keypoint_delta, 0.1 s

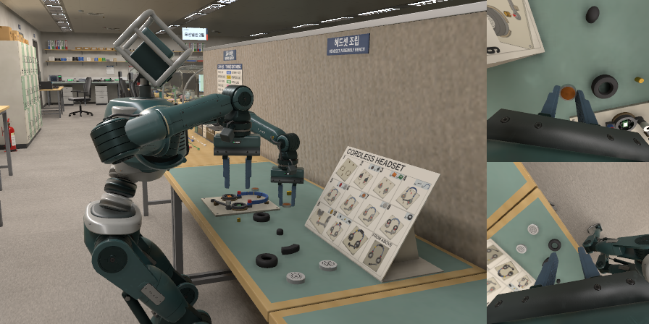R -14 278 1068, 0 100 0, -100 0 4, 39. L 152 453 1478, 0 100 -1, -99 1 15, 30. Base. Camera 517, 0 21 98, 100 0 0

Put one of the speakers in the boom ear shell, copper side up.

R500500500 L458484527509501494491501507 B500500500
